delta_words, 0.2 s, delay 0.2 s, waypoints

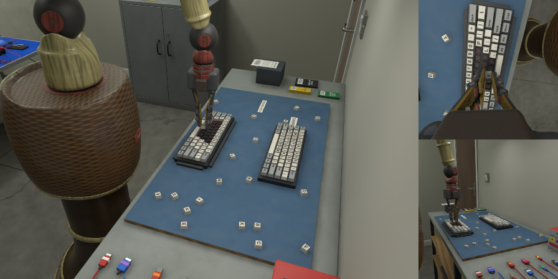R -18 578 939, 0 100 -1, -99 0 16, 14. Base. Camera 657, 0 57 82, 100 0 0

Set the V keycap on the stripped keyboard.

R right 5 down 8 away 30 tipaway 1 cw 10 close 4 B501501500
